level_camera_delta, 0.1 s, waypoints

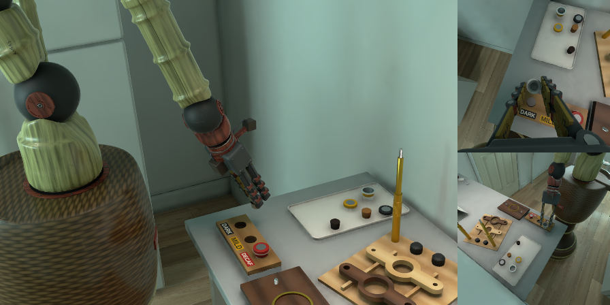R 3 718 1172, 34 90 29, 64 1 -77, 35. Camera 1584, -4 46 89, 100 8 0

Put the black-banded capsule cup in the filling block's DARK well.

R488504498500498501497
